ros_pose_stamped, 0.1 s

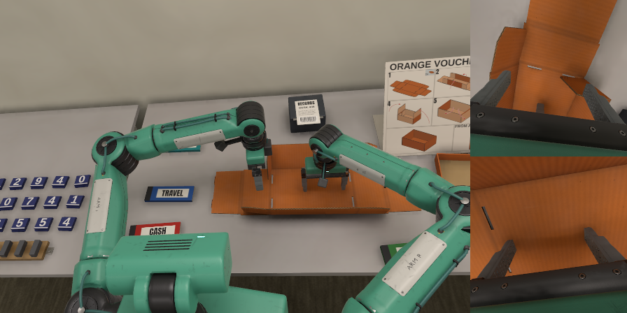R 606 -200 26, 0 0 -100, -17 98 0, 104. L 566 -14 133, -1 0 -100, 97 22 -1, 110. Base. Camera -134 -228 1070, 60 24 -76, 21 -97 -14
right_pose: {position: {x: 0.6061, y: -0.2005, z: 0.0264}, orientation: {x: -0.088, y: 0.996, z: 0.000, w: 0.000}}
right_gripper: {position: 0.1037}
left_pose: {position: {x: 0.5663, y: -0.0137, z: 0.1331}, orientation: {x: -0.623, y: -0.782, z: 0.003, w: 0.002}}
left_gripper: {position: 0.1097}
base: {forward: 0.0000, left: 0.0000, turn_left: 0.000}

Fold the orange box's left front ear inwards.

right_pose: {position: {x: 0.6131, y: -0.2135, z: 0.0061}, orientation: {x: -0.073, y: 0.997, z: 0.003, w: 0.000}}
left_pose: {position: {x: 0.5657, y: -0.0147, z: 0.1330}, orientation: {x: -0.623, y: -0.782, z: 0.002, w: 0.001}}
left_gripper: {position: 0.1100}
base: {forward: 0.0000, left: -0.0001, turn_left: 0.000}
